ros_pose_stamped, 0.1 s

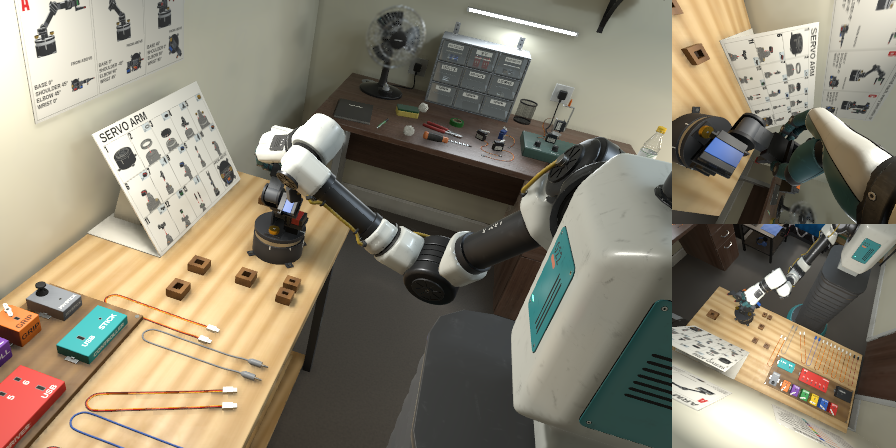R 523 -477 251, -1 -73 -69, 100 0 -1, 33, tips 15 22 124, 24 70 125, 6 70 125, -10 40 59, -21 40 54. Base. Camera 235 440 758, 13 -83 -55, -95 -27 17
pose: {position: {x: 0.5231, y: -0.4771, z: 0.2509}, orientation: {x: 0.650, y: 0.649, z: -0.282, w: 0.277}}
gripper: {position: 0.0326}
thumb: {thumb_x: 0.0149, thumb_y: 0.0224, thumb_z: 0.1242}
index: {index_x: 0.0240, index_y: 0.0700, index_z: 0.1254}
middle: {middle_x: 0.0059, middle_y: 0.0701, middle_z: 0.1250}
ring: {ring_x: -0.0097, ring_y: 0.0403, ring_z: 0.0589}
little: {little_x: -0.0212, little_y: 0.0397, little_z: 0.0539}
base: {forward: 0.0000, left: 0.0000, turn_left: 0.000}

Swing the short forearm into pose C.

pose: {position: {x: 0.5238, y: -0.4800, z: 0.2516}, orientation: {x: 0.660, y: 0.648, z: -0.273, w: 0.265}}
gripper: {position: 0.0177}
thumb: {thumb_x: 0.0169, thumb_y: 0.0443, thumb_z: 0.1182}
index: {index_x: 0.0227, index_y: 0.0587, index_z: 0.1229}
middle: {middle_x: 0.0054, middle_y: 0.0597, middle_z: 0.1217}
ring: {ring_x: -0.0097, ring_y: 0.0413, ring_z: 0.0567}
little: {little_x: -0.0211, little_y: 0.0405, little_z: 0.0526}
